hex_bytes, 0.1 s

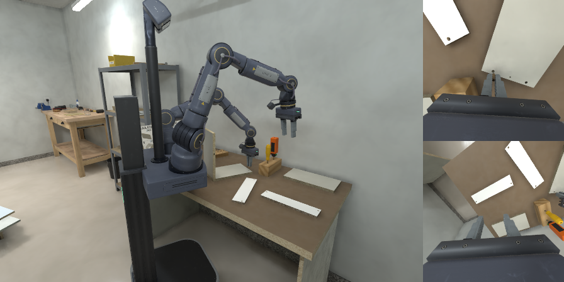R 352 240 952, 13 99 2, -42 4 91, 45. L 245 540 1319, 0 100 0, -60 0 80, 6. Base. Camera 597, 0 27 96, 100 1 0

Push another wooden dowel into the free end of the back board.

80080080080080080097A80A7F8834800800800FFF800800800
